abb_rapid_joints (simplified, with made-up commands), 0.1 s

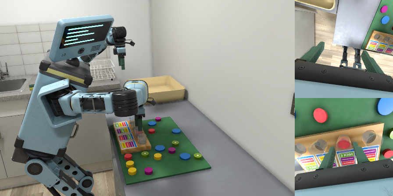R joints 129 47 -105 125 95 -80 73, 406 -190 88, -1 0 -100, 5 -100 0, 48. L joints 145 47 -82 111 -60 109 -110, 398 216 327, 0 0 -100, 0 -100 0, 100. Torso joints 414. Base. Camera 170 -1415 717, 22 91 -35, 97 -25 -4
T_ROB_R: MoveAbsJ [129.1,47.3,-105.3,124.5,94.8,-80.4,72.7], v10, fine, tool0;
T_ROB_R: g_MoveTo 48.1;
T_ROB_L: MoveAbsJ [145.2,47.2,-82.3,110.7,-59.6,108.9,-109.8], v10, fine, tool0;
T_ROB_L: g_MoveTo 100.0;
Set_torso [413.9];
Set_base [0.0,0.0,0.0];

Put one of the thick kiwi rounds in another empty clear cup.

Set_base [-0.1,0.1,0.0];
